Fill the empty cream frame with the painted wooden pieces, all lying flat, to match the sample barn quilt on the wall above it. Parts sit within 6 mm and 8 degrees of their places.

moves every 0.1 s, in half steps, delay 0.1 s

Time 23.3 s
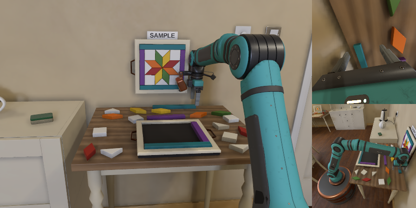C518 R554597551499600507508507401090

hold
hold
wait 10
R498502496500502500492
R498508496
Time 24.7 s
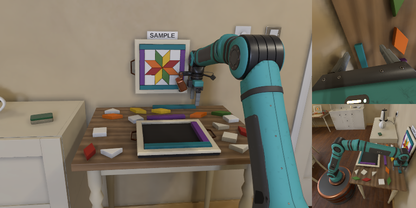C518 R554597551499600507509507401090

R498514498
R498518498
R498524498
R498530498
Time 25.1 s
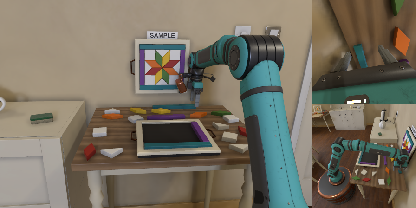C518 R554600551499600507509507401082

R500524498
R500514498498500500476
R501500494496506500500
R499494490492510499462
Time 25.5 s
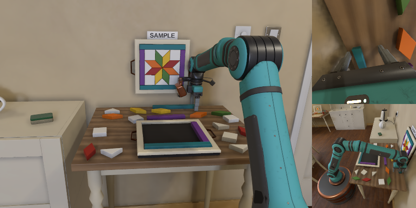C518 R554604551499600507509507401071

R499492486490514499500
R499494486490514499500
R500494490494512500500
hold
